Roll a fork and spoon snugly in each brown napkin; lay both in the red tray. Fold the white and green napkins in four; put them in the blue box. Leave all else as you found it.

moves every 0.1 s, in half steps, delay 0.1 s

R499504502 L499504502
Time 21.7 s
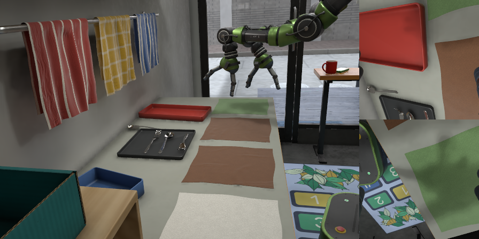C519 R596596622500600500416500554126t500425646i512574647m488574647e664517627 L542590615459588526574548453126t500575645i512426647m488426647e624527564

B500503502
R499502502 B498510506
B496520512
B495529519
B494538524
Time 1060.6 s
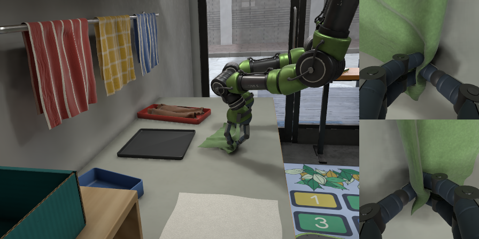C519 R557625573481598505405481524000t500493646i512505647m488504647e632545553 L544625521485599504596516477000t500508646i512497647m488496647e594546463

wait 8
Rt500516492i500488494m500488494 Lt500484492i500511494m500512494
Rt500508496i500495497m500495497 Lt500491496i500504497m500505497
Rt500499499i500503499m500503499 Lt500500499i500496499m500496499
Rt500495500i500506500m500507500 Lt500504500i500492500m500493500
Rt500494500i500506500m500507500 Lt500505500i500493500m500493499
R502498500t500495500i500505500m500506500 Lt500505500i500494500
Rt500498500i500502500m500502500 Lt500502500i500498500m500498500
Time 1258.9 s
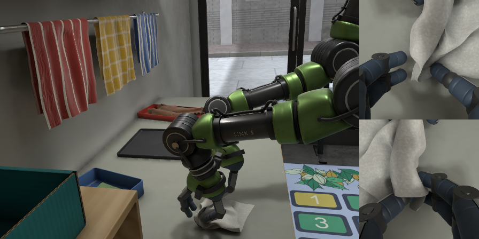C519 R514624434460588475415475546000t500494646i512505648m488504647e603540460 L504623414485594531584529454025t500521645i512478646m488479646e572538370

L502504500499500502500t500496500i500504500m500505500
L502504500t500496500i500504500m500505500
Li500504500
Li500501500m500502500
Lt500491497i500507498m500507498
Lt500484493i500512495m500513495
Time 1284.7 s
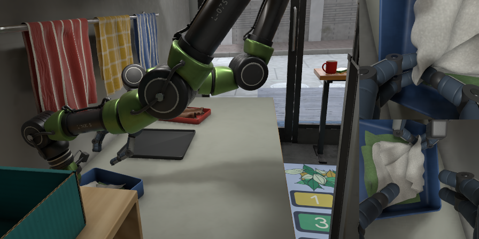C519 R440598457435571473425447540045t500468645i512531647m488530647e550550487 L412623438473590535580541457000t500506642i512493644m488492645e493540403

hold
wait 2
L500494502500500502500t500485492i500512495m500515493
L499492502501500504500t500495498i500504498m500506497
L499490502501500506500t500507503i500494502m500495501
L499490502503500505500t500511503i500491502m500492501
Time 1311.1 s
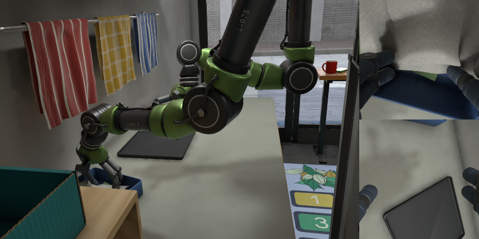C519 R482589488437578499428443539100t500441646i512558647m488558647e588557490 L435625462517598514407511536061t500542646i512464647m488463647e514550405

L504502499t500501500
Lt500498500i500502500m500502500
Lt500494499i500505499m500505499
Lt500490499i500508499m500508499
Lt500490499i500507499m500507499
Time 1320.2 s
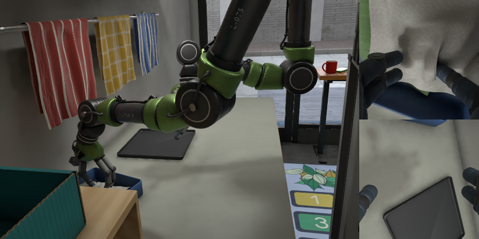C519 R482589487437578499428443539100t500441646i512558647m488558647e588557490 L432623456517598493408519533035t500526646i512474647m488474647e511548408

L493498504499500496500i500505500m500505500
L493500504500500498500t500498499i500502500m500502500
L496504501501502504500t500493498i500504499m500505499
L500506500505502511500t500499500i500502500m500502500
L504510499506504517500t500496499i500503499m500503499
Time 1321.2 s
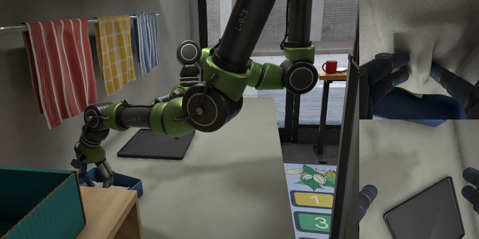C519 R482589487437578499428443539100t500441646i512558647m488558647e588557490 L431625456507600497407508536021t500519645i512481646m488481646e514550406

Lt500502501
L504506499500500502500
hold
Lt500503502
hold
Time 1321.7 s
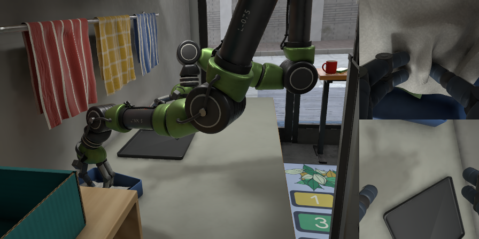C519 R482589487437578499428443539100t500441646i512558647m488558647e588557490 L430625457504600498407505536021t500519645i512481647m488481646e516550406

Lt500504502
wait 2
L503504497500500500500
L503504497501500504500t500505501
L505504497501500506500t500514501i500492500m500491501
L507504496t500525500i500483500m500483501
L509502496t500526498m500484500
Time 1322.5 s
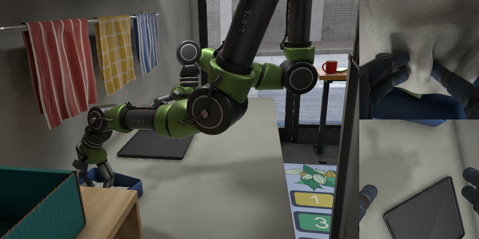C519 R482589487437578499428443539100t500441646i512558647m488558647e588557490 L430625456502600499407502536025t500522646i512480647m488480646e517551405

L511500495t500520498i500487500m500487500
L511500495t500507498i500491499m500491499
L512500497t500499500i500500499m500500499
L510500498t500490500i500507499m500508499
L509500496t500482499i500515498m500515498
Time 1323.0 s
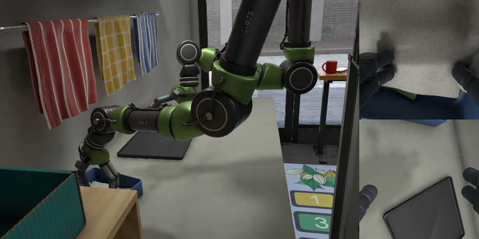C519 R482589487437578499428443539100t500441646i512558647m488558647e588557490 L432626456501600499407502536066t500547644i512463646m488463646e519552404

L509498496t500475496i500520496m500520496
L509498496t500481497i500516497m500515497
L509498496t500490499i500510499m500510499
L509498496500500502500t500498501i500504501m500504501
Lt500502502i500501502m500502502
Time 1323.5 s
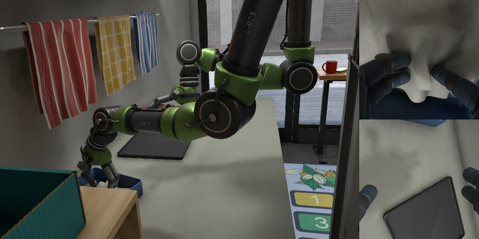C519 R482589487437578499428443539100t500441646i512558647m488558647e588557490 L434626455501600499407502536021t500522642i512484643m488484643e520552403

L506500499
Lt500502502m500500502
Lt500502501i500500501
hold
Li500500501
Lt500501501
hold
Li500499501
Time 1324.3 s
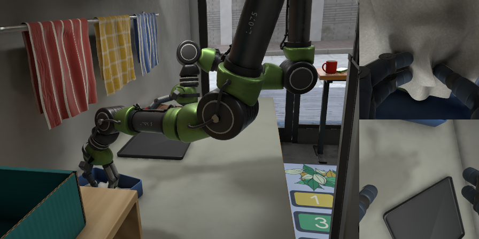C519 R482589487437578499428443539100t500441646i512558647m488558647e588557490 L435626455501600499407501536023t500526645i512485646m488485646e522553402

hold
Li500500501
hold
L502500500500500498500
L500498500498500492500i500498500m500498501
L498494500496500484500t500499500i500494500m500494501
L496492501493500477500t500498500i500492500m500492500
L494492501492500475500m500493500
L494492501492500473500
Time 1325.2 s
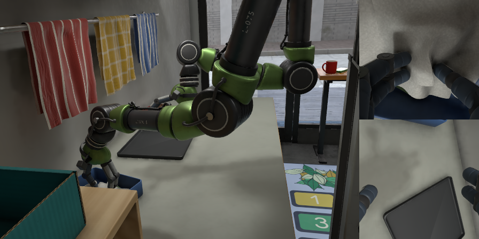C519 R482589487437578499428443539100t500441646i512558647m488558647e588557490 L434625455508600497407508536027t500525645i512481646m488481647e518551404

L496492501492500475500t500499500i500498500
L494492501494500483500
L494496501
L493496504
L493498504
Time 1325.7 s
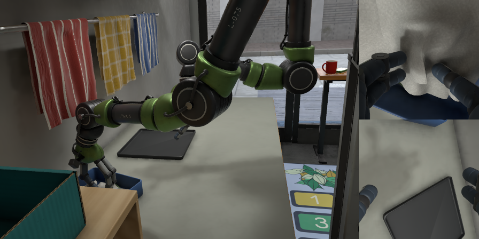C519 R482589487437578499428443539100t500441646i512558647m488558647e588557490 L433624455522597492409524535029t500524645i512477646m488477646e509547409

L491498504
L491498504
L491498504
L491498504
L491498504
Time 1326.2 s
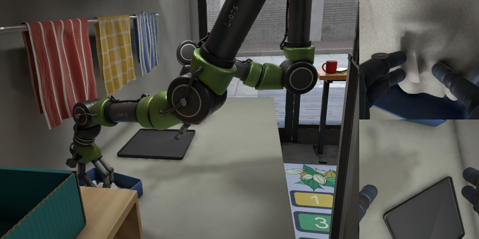C519 R482589487437578499428443539100t500441646i512558647m488558647e588557490 L431624456523597492410524535029t500524645i512477646m488477646e506546410

L491496504t500501500i500499500m500499500
L495490503
L500484500t500502500
L502478500i500499500m500499500
L504476499i500499500m500499500
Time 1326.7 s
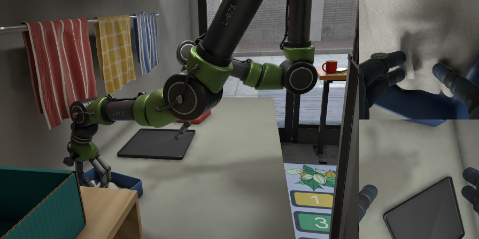C519 R482589487437578499428443539100t500441646i512558647m488558647e588557490 L429623457523597492410524535031t500525645i512476647m488476646e505545411

L504474499t500501500i500499500m500499500
L504476499t500504500i500496500m500496500
L505474497499500502500t500507500i500493500m500493500
L509474494496498507500t500504500i500496500m500496500
L510474491494496510500t500510500i500490500m500490500
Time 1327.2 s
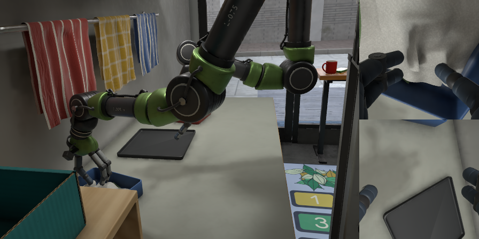C519 R482589487437578499428443539100t500441646i512558647m488558647e588557490 L430619457522597492409524535036t500527645i512474647m488474647e506546411

L512474489495494512500t500503500i500496500m500496500
L512474489495494512500t500511500i500489500m500489500
L512474491495494512500t500503500i500497500m500497500
L512476491495494512500t500511500i500489500m500489500
L512476491494494510500t500503500i500497500m500496500
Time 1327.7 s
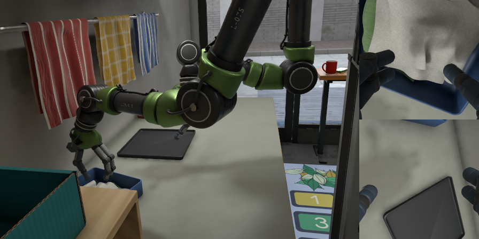C519 R482589487437578499428443539100t500441646i512558647m488558647e588557490 L432613455515598489407518531059t500539646i512463647m488463647e512549408

L508474490490496509500t500511500i500489500m500489500
L502470489485500508500t500503500i500496500m500496500
L499470488481502507500t500511500i500489500m500489500
L497470488479502507500t500503500i500496500m500496500
L497468486479502505500t500511500i500489500m500489500
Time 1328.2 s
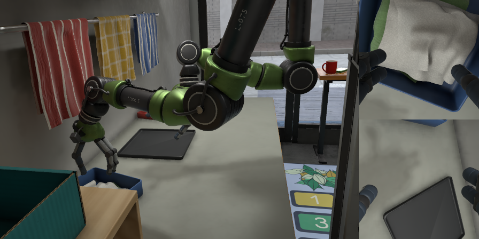C519 R482589487437578499428443539100t500441646i512558647m488558647e588557490 L432608453509598481405514528077t500548646i512454647m488453647e515550408

L497468486479502505500t500504500i500496500m500496500
L497468488481504505500t500512500i500488500m500489500
L497470488481504507500m500491500
L498478492
L501488494
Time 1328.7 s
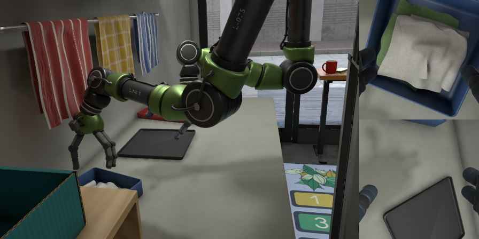C519 R482589487437578499428443539100t500441646i512558647m488558647e588557490 L431601450504594467405514528103t500561646i512440647m488441647e514549410

L501496498496500501500
hold
hold
hold
L502502500504500499500t500499500
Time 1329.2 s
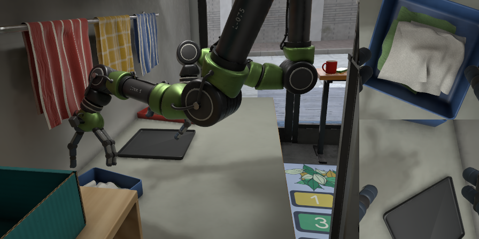C519 R482589487437578499428443539100t500441646i512558647m488558647e588557490 L431600449503593464405514528109t500564646i512438647m488437647e514549411

L502508501506500501500t500493501i500505501m500505501
L503512503508500500500t500496499i500504499m500503499
L505514505508500500500t500497499
L505514505508500500500t500498499i500502499m500502499
L503514505508502500500t500495500i500504500m500504500
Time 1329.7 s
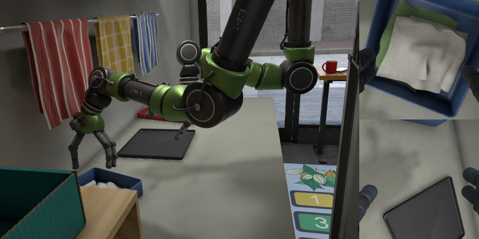C519 R482589487437578499428443539100t500441646i512558647m488558647e588557490 L431602450503595468405513528100t500559645i512442647m488441647e515549410

L503512505508502500500t500495500i500505500m500505500
L503512503508500500500t500495500i500505500m500505500
L503512503509500502500t500495500i500505500m500505500
L503514503509500502500t500495500i500505500m500505500
L503514505508500500500t500495500i500505500m500505500
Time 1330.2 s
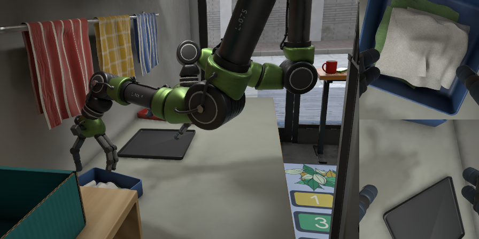C519 R482589487437578499428443539100t500441646i512558647m488558647e588557490 L432605451503596473405511530089t500553645i512447646m488446646e516550409

L503514505508500500500t500495500i500505500m500505500
L503514505508500500500t500496500i500505500m500505500
L503514505510502500500t500495500i500505500m500505500
L503514505510502500500t500496500i500505500m500505500
L503512505508500500500t500495500i500505500m500505500
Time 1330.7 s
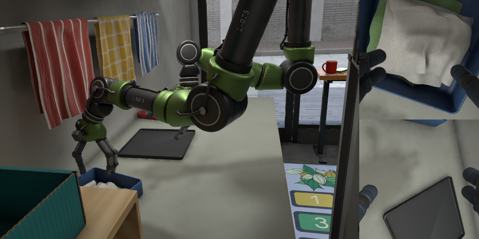C519 R482589487437578499428443539100t500441646i512558647m488558647e588557490 L432608453503598479405509530075t500546645i512454646m488453646e517550408

L503512505509500502500t500495500i500505500m500505500
L503512505509500502500t500495500i500505500m500505500
L505514503508502500500t500496500i500505500m500505500
L503514503508502500500t500495500i500505500m500505500
L504514501506502501500t500496500i500505500m500505500
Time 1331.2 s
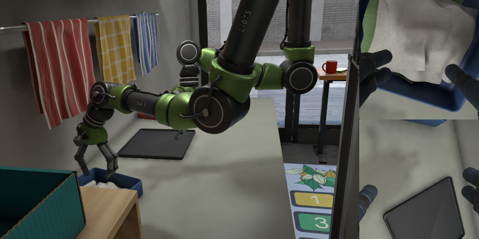C519 R482589487437578499428443539100t500441646i512558647m488558647e588557490 L433611454502599485405507532060t500539645i512462646m488461646e518551406

L502514501506502501500t500495500i500505500m500505500
L502514501506502501500t500496500i500505500m500505500
L503514503506502501500t500495500i500505500m500505500
L503514503506502501500t500496500i500505500m500505500
L505514503508502500500i500502500m500502500
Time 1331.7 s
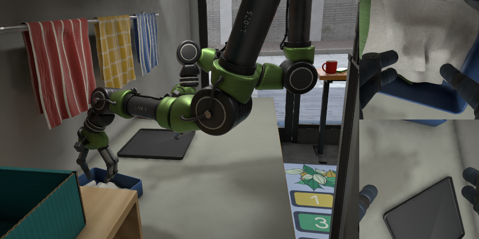C519 R482589487437578499428443539100t500441646i512558647m488558647e588557490 L433615455502599490406506533047t500532645i512468647m488467647e519552405

L503514503t500488497i500509498m500509498
L503514503506502501500t500495500i500505500m500505500
L503514503506502501500t500496500
L504514501508502500500t500498501i500503501m500503501
L504514501i500504501m500504501
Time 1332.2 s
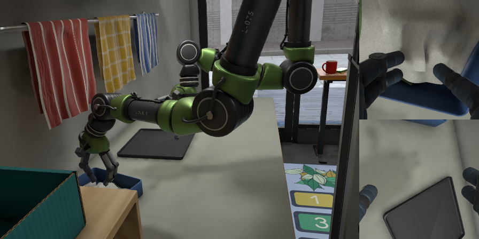C519 R482589487437578499428443539100t500441646i512558647m488558647e588557490 L433618456502600494406504535034t500525645i512475646m488474646e519552404

L504516501506502501500t500496500i500505500m500505500
L502516501506502501500t500497500i500504500m500505500
L502514501506502501500t500496499i500504499m500504499
L502514501t500491498i500508498m500508498
L502514501t500499500i500502500m500502500
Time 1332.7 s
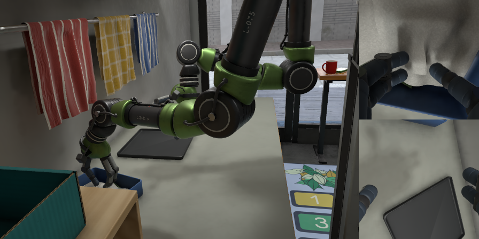C519 R482589487437578499428443539100t500441646i512558647m488558647e588557490 L433621456502600499407502536023t500520645i512481646m488480646e520552403

L502514500t500496499i500504499m500505499
L502514500t500504502i500497501m500498501
L500514500
L500514500
L498510500
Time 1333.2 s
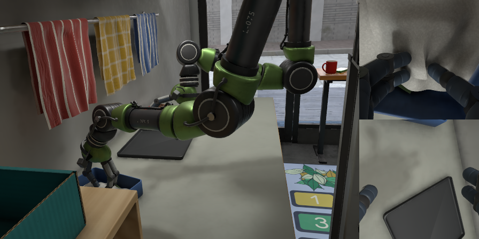C519 R482589487437578499428443539100t500441646i512558647m488558647e588557490 L433625457502600499407502536020t500519645i512482646m488482646e520552404

L496504501
L495500503
L493500504
L493500504
L491500504m500499500
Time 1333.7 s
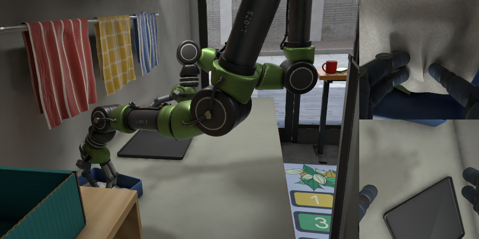C519 R482589487437578499428443539100t500441646i512558647m488558647e588557490 L432626457502600499407502536021t500520646i512481646m488481646e518552404

L490500502
L492500502
L492500502
L493500504
L493500504m500500501
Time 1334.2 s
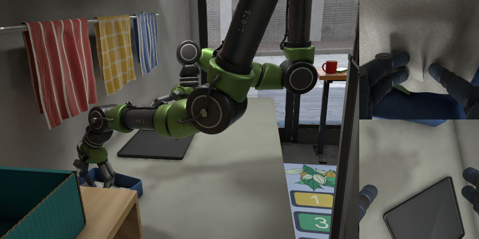C519 R482589487437578499428443539100t500441646i512558647m488558647e588557490 L430626458502600499407502536022t500520646i512481647m488480646e516551406

L493498504
L494494501500500498500
L498488500499500494500m500501500
L500484500498500492500
L500482500498500490500
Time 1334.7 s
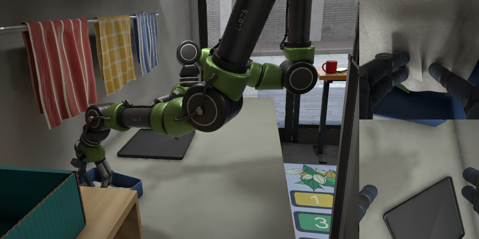C519 R482589487437578499428443539100t500441646i512558647m488558647e588557490 L429625459504600499407504536022t500520646i512481647m488480647e514550407

L500480500498500490500
L500482500496500493500
L500486500497500495500
hold
hold
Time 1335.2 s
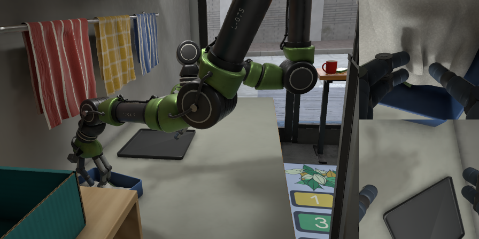C519 R482589487437578499428443539100t500441646i512558647m488558647e588557490 L429621459510599497407510536022t500520646i512481647m488481647e512549408

hold
L514492497498498492500t500499500m500501500
L525486492494496485500t500497500i500503500m500503500
L535480490493496481500t500496498i500503499m500503499
L538480489493494479500t500498500i500503500m500502500
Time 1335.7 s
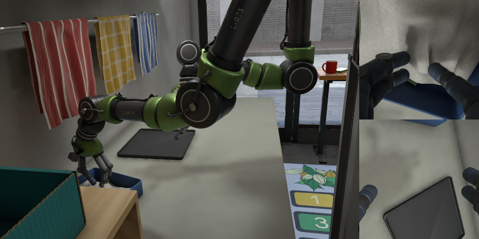C519 R482589487437578499428443539100t500441646i512558647m488558647e588557490 L431620458515599495408516535019t500518646i512482647m488482647e511548408

L538490489494496485500
L537502489
L537512489
L535514490
L525514492
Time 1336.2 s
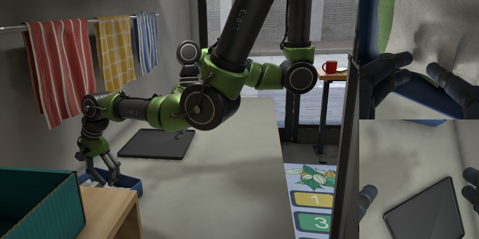C519 R482589487437578499428443539100t500441646i512558647m488558647e588557490 L439620456523597492408524532016t500517646i512484647m488484647e513549408

L515512494
L507512496
L503512497
L503510497
L503510497
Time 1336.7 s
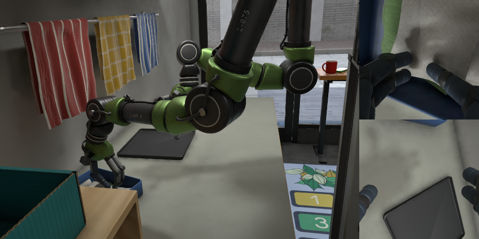C519 R482589487437578499428443539100t500441646i512558647m488558647e588557490 L441623455523597492408524532016t500517646i512484647m488484647e516550406

hold
hold
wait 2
L504498499
L506498499
L507498496
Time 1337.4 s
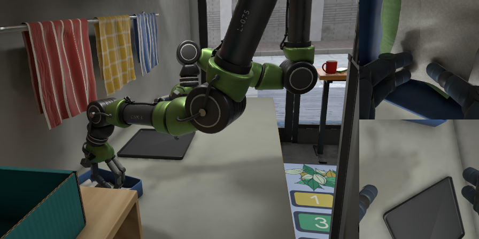C519 R482589487437578499428443539100t500441646i512558647m488558647e588557490 L441624455523597492408524532016t500517646i512484647m488484647e516550406

L509498496
L509498496
L509500496
L509500496
L509498496
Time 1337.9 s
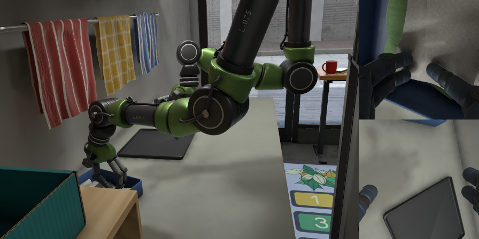C519 R482589487437578499428443539100t500441646i512558647m488558647e588557490 L443624454523597492408524532016t500517646i512484647m488484647e517551405

L509498496
L509498496
L509498496
L509498496
L509498496
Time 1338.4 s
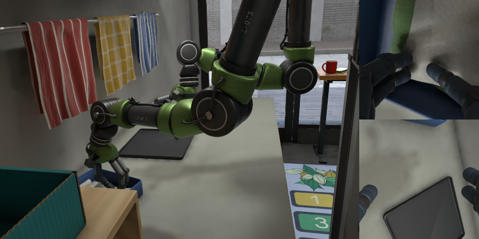C519 R482589487437578499428443539100t500441646i512558647m488558647e588557490 L444624453523597492408524532016t500517646i512484647m488484647e519552404

L509498496
hold
hold
hold
hold
L492498502
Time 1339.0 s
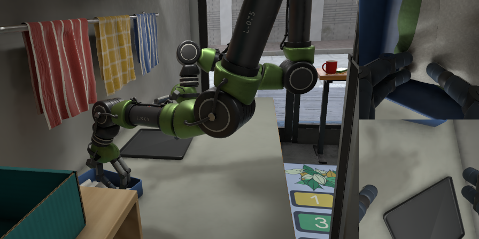C519 R482589487437578499428443539100t500441646i512558647m488558647e588557490 L446623453523597492408524532016t500517646i512484647m488484647e520552404

L485496506
L480496509
L481498508
L487500507
L495502503
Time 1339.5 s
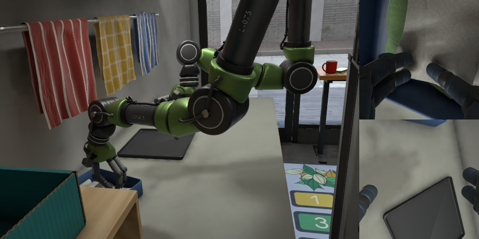C519 R482589487437578499428443539100t500441646i512558647m488558647e588557490 L442623454523597492408524532016t500517646i512484647m488484647e517551405

L498502500
L500502500
hold
L502500500
L504500499
L505500497
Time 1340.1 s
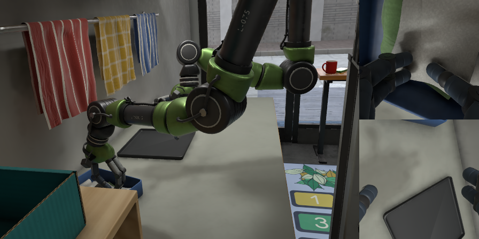C519 R482589487437578499428443539100t500441646i512558647m488558647e588557490 L442624454523597492408524532016t500517646i512484647m488484647e516551406

L507498496
L509498496
L509498496
L509500496
L509500496
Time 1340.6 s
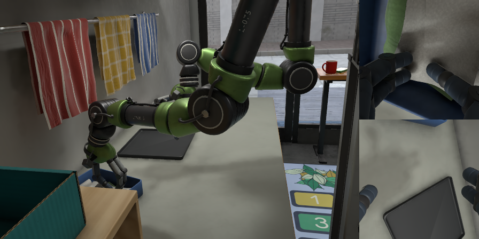C519 R482589487437578499428443539100t500441646i512558647m488558647e588557490 L443624454523597492408524532016t500517646i512484647m488484647e517551405

L509498496
L507498496
L507498496
L507498496
L509498496
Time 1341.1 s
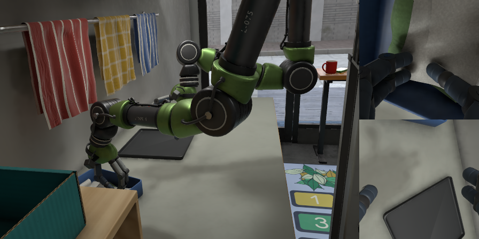C519 R482589487437578499428443539100t500441646i512558647m488558647e588557490 L444624453523597492408524532016t500517646i512484647m488484647e519552404

hold
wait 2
L502500500
hold
hold
L504498499500500498500
